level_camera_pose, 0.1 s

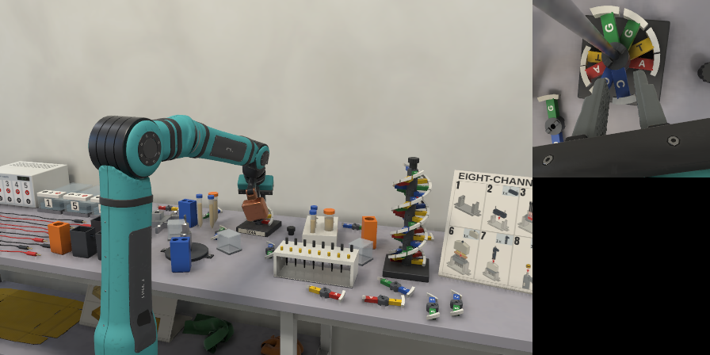R -33 493 1535, 5 89 46, 99 1 -12, 26. Base. Camera 590, 0 25 97, 100 1 0
R492623634505589546599501488026 B500500500

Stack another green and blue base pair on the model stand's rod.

R497615626506589545599499489029
